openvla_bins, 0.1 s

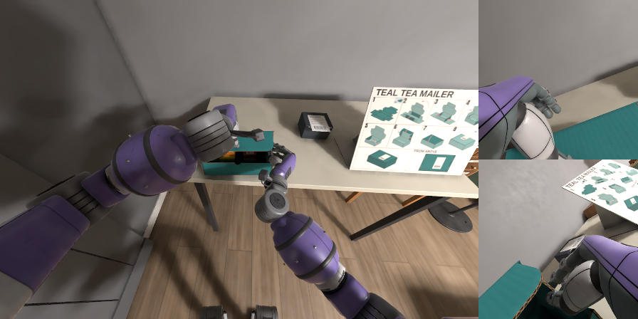R 118 -39 556, -30 -58 76, 94 -33 12, 0, tips 18 37 124, 24 52 126, 4 49 124, -12 45 120. L -14 -85 483, 18 29 94, 12 94 -31, 69, tips 15 -4 124, 21 -88 126, 4 -89 125, -12 -89 122. Base. Head 0 50. Camera 517, 0 -64 -77

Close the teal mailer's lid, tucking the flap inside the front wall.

128 128 128 128 128 128 1 128 128 128 128 127 127 128 128 128 128 128 128 133 129 133 117 127 146 184 128 128 128 128 128 128 128 128 128 128 128 128 128 128 128 128 128
